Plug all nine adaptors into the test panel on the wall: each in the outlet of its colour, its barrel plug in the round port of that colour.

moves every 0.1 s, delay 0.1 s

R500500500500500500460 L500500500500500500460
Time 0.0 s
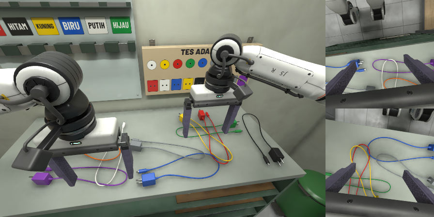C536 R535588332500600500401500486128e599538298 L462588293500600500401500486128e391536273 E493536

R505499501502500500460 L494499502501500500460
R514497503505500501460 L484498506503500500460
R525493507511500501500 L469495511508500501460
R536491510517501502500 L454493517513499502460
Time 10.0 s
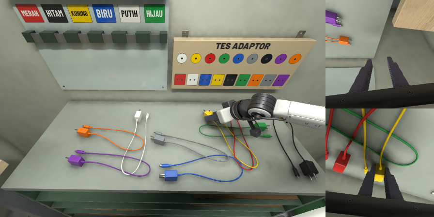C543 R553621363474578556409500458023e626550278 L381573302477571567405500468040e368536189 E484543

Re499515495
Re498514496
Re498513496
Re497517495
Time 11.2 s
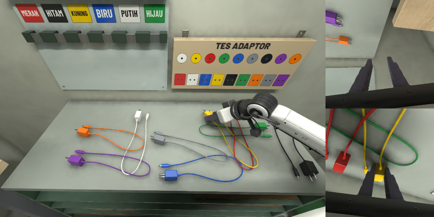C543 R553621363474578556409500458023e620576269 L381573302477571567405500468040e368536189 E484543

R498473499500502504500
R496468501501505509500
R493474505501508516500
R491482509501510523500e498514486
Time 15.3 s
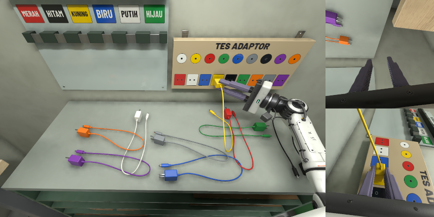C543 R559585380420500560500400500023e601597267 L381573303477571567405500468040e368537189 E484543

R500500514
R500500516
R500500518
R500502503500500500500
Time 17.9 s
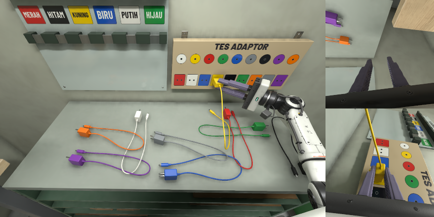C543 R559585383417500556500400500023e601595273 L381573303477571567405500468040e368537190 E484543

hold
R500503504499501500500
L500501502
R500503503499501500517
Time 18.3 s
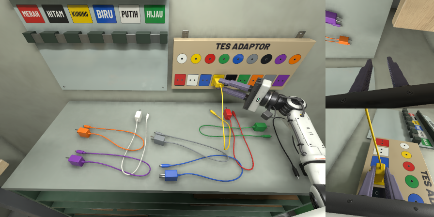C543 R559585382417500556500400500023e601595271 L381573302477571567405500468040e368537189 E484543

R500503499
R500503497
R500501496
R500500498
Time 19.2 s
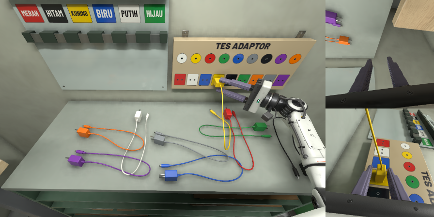C543 R559586380418500557500400500040e602596269 L381573302477571567405500468040e368536189 E484543

R508500493
R517501485500500499500
R528503476499500497500
R536507473496501493500
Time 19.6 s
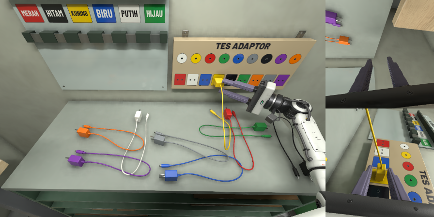C543 R563586377418501557499400501040e604596265 L381573302477571567405500468040e368536189 E484543

R537513480492502484500
R535518489489504477500
R534519493488505474500
R535517493489506472500
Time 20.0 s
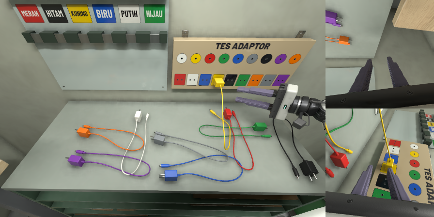C543 R579591368423525559477403512040e616588256 L381573302477571567405500468040e368536189 E484543

R534513493490506471500
R531509494492506471500
R526505496494505471500
R519502498496503470500
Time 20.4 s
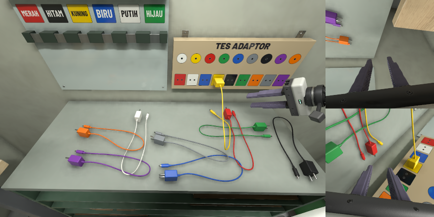C543 R593597366448562559441424528040e628572253 L381573302477571567405500468040e368537189 E484543

R509499502498502470500
R499496506500500470500
R487496508501496470500
R476497508502492472500
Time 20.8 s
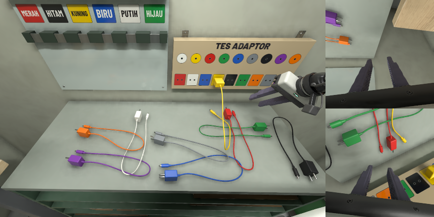C543 R598597366483580558415459532040e632557257 L381573302477571567405500468040e368536189 E484543

R465503505503488476500
R459510500503486480500
R463516497501488486500
R471519496500491492500
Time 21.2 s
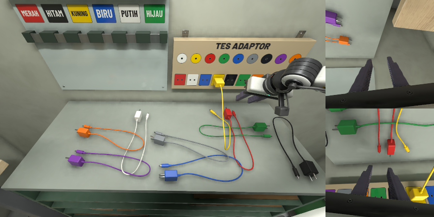C543 R584598368504579561401493516040e630530272 L381573302477571567405500468040e368536189 E484543

R485518497500495498500
R496514499
R500508500
hold
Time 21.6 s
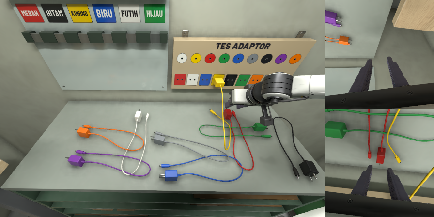C543 R576606367505579561400500507040e624522280 L381573302477571567405500468040e368537189 E484543

hold
hold
hold
hold
R501499500
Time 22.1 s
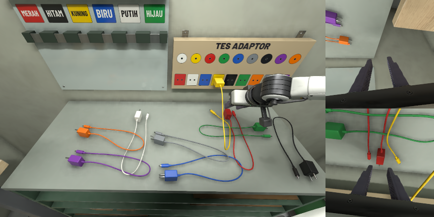C543 R576606367504579561400500507040e624522280 L381573302477571567405500468040e368536189 E484543

hold
hold
R501506500500499499500
R501512500
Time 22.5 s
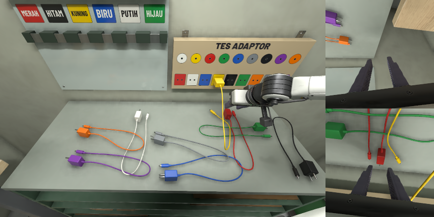C543 R576606367504579561400500507040e625522280 L381573302477571567405500468040e368536189 E484543

R501519500500498500500
R500523500500497500500
R500522500
R500518500
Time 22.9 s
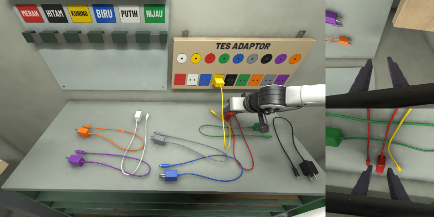C543 R577615367503579561400501504040e623523282 L381573302477571567405500468040e368536189 E484543

R499512500
R500507500
R500503500
R500502500
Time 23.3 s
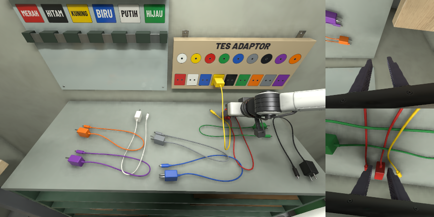C543 R577620367503579561400501504040e622524285 L381573302477571567405500468040e368536189 E484543

hold
hold
R500499500500500500460
hold
hold
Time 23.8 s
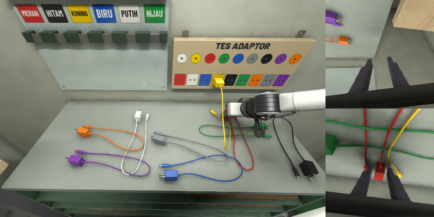C543 R576620367503579561400501504040e621524285 L381573302477571567405500468040e368536189 E484543

hold
hold
hold
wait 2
R501491496
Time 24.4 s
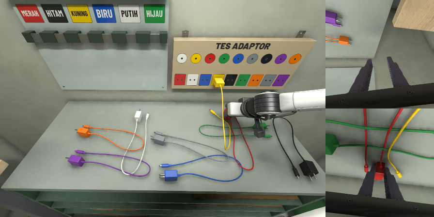C543 R576620367503579561400501504023e621524285 L381573302477571567405500468040e368536189 E484543

R501479491e513505481
R504465485500502501500
R509455481498504502500
R513452479496506505500
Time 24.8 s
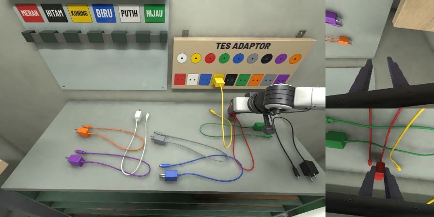C543 R578608362503579561400499506023e627527277 L381573302478571567405500468040e368536189 E484543

R515453477494508508500e511564466
R512455476494510512500
R507456477494511516500
R493460480496512520500
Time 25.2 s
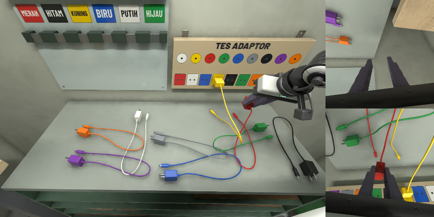C543 R583588352497584554403485518023e633551262 L381573302478571567405500468040e368536189 E484543

R480467482497511523500
R467475485500509526500
R458481488502507527500
R451487491503505527500
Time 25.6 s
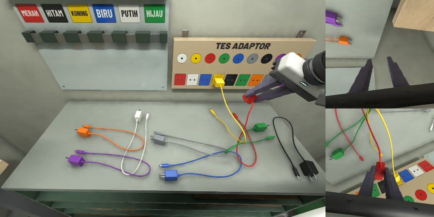C543 R572575345475580554418453532023e631560260 L381573302477571567405500468040e368536189 E484543

R447491494504503527500
R444495497505501526500e489530491
R444499500507499525500
R446505507508498524500
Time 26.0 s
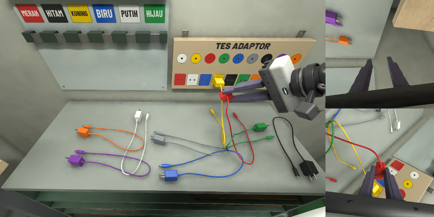C543 R549572342449562560444423532023e627572258 L381573302477571567405500468040e368537189 E484543

R449510516508497524500
R456517524510496523500
R465522529511496523500
R473523533512496521500
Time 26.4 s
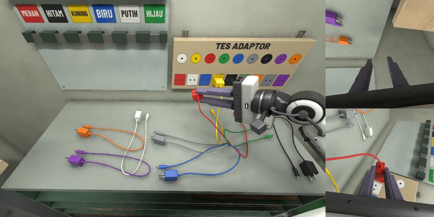C543 R528577349428531562474405518023e616588254 L381573302477571567405500468040e368536189 E484543

R479523537512496518500e464529505
R487517539510497513500
R492509538507499508500
R496504530504500503500
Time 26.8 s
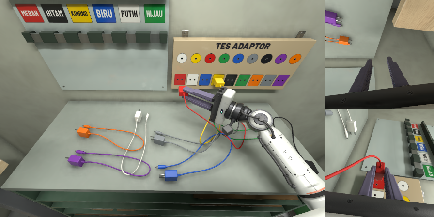C543 R519584365420502560499400502023e601601255 L381573302477571567405500468040e368536189 E484543

R497502520
R499501511
hold
hold
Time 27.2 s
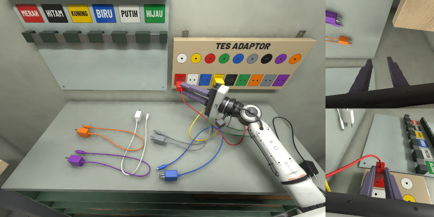C543 R518585373420500560500400500023e594603263 L381573302477571567405500468040e368536189 E484543

hold
hold
hold
hold
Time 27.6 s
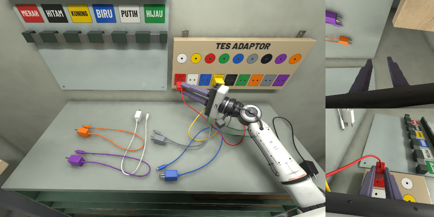C543 R518585373420500560500400500023e594603263 L381573302477571567405500468040e368536189 E484543

hold
hold
hold
R500500503
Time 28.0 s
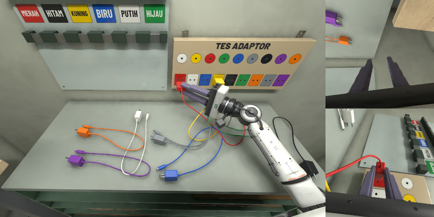C543 R518585373420500560500400500023e594603263 L381573302477571567405500468040e368536189 E484543

R501500506
R500500508
R500499509
R500499510
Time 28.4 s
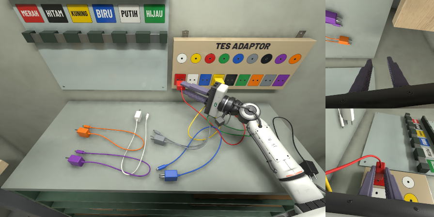C543 R518585376420500560500400500023e593603264 L381573302477571567405500468040e368536189 E484543

R500500510
R500500507
hold
hold
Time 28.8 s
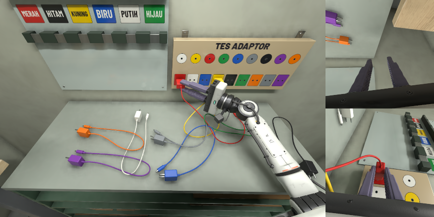C543 R518585378420500560500400500023e592602268 L381573303477571567405500468040e368537189 E484543

hold
hold
R500501507
R500501509
R500501510
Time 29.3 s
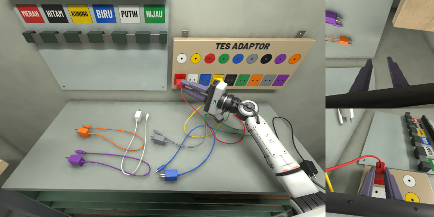C543 R518585378420500560500400500023e592602268 L381573303477571567405500468040e368537189 E484543

R500500510
R500501510
R500501512 L499501501
R500501514
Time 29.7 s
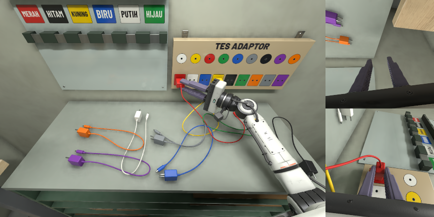C543 R518585380419500559500400500023e591602270 L381573303477571567405500468040e368537189 E484543

R500501516
R500501518
R500501520
R501501523
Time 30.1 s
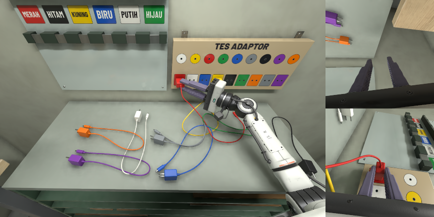C543 R518585381419500558500400500023e591602272 L381573303477571567405500468040e368537190 E484543

R501501524
R500503503499501500500
hold
hold
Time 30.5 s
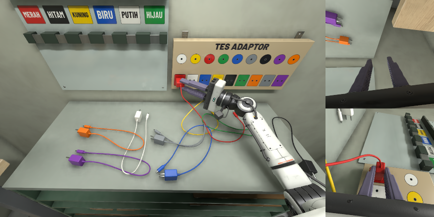C543 R518585382418500558500400500023e591601272 L381573302477571567405500468040e368537189 E484543

hold
hold
R499503501499501500517
R499503498
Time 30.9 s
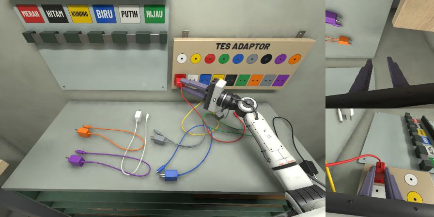C543 R518585381418500558500400500023e591602271 L381573302477571567405500468040e368537189 E484543

hold
hold
hold
hold
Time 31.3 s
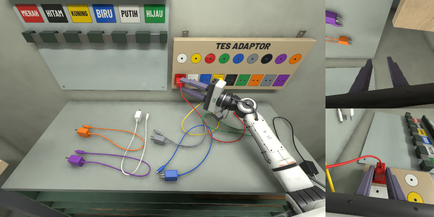C543 R518585380419500558500400500040e591602270 L381573302477571567405500468040e368536189 E484543

R501500500
hold
hold
hold
R508500493
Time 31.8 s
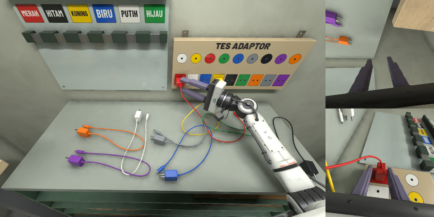C543 R518585380419500558500400501040e591602270 L381573302477571567405500468040e368536189 E484543

R517499485499500499500
R524496476496502495500
R525493471492505490500
R516488473489506487500e547468487
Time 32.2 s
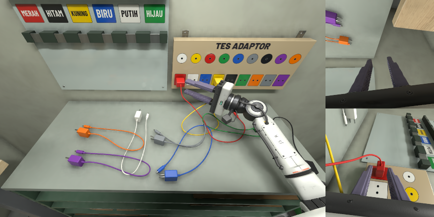C543 R525585374420505560497400503040e599600264 L381573302478571567405500468040e368536188 E484543

R507484478488506485500e528474502
R505484483487508484500e518476514
R510484484485510481500e517468526
R516488486484512479500
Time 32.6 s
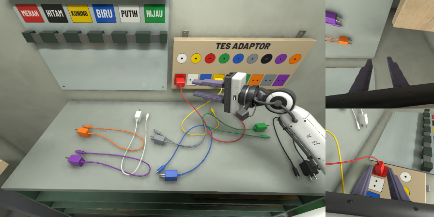C543 R530579364431533564475406522040e614587263 L381573302477571567405500468040e368536188 E484543

R523494490484513478500
R528500493484514477500
R532503494485515477500
R534505495486515478500
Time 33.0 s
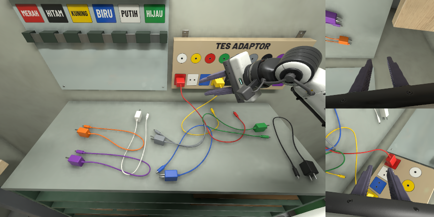C543 R539575359461567563453426549040e618570280 L381573302477571567405500468040e368536189 E484543

R535508496486515478500e483481532
R537509495487516478500e486476527
R539510494488518478500e491474521
R541513493489519480500e495476514
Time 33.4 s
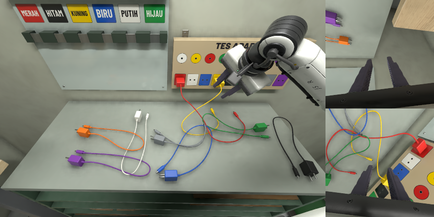C543 R555579357501585552448455573040e612560293 L381573302477571567405500468040e368536189 E484543

R541515493491519483500e501472507
R542516492492518485500e506465502
R547518490491519486500e507469499
R551521489491521488500e505477498
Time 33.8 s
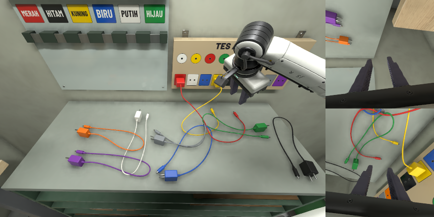C543 R573585355537586535463479591040e612547297 L381573302477571567405500468040e368536189 E484543

R551525489491520490500e505482497
R550527488492518491500e505492496
R543528490494515493500
R532527493496510496500
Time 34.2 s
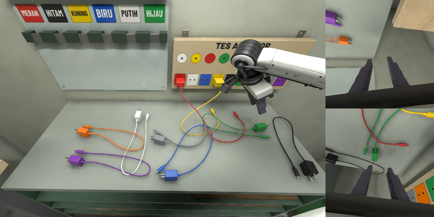C543 R595595350558581509490496599040e614539296 L381573302477571567405500468040e368536189 E484543

R518524496497505498500
R506519498
R500511500
hold
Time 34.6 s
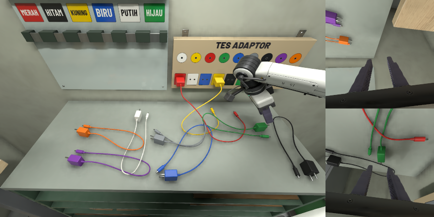C543 R604605348562579499500501600040e614542295 L381572302477571567405500468040e368536189 E484543

hold
hold
hold
R499505499501497500500
R498511498501494500500
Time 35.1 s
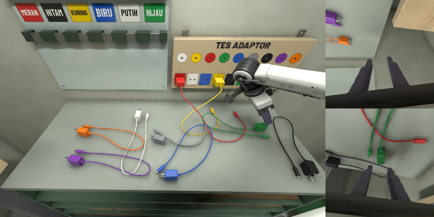C543 R604606348562579499500501600040e614542295 L381573302477571567405500468040e368536189 E484543

R499517499500491500500
R499520501500490501500
R499521501500493501500
R500519500
